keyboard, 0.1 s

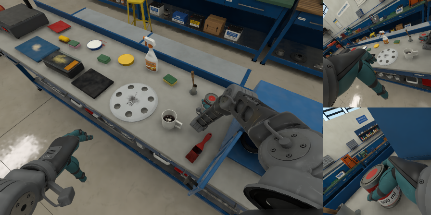R 320 825 603, 5 28 96, 99 -10 -2, 86, tips 16 -1 125, 21 104 125, 4 96 125, -13 96 121. L -221 457 133, 9 99 10, 10 9 -99, 96, tips 15 12 123, 21 -106 124, 4 -106 125, -13 -107 122. Base. Camera 1795, 0 83 55, 100 0 0

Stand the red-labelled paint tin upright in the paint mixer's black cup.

R> x15 ring 0 2 0
